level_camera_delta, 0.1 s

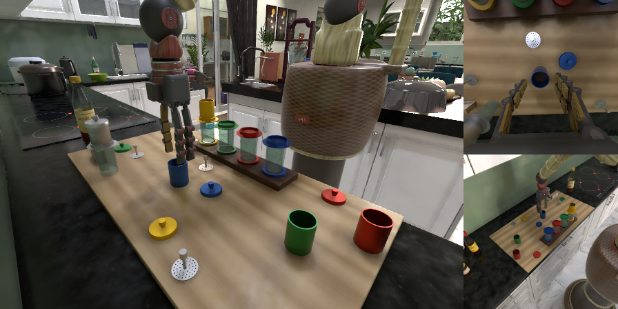R -136 230 508, 0 100 0, 70 0 -72, 65. Camera 341, 0 43 90, 100 -1 0

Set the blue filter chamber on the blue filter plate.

R500503500499500500500
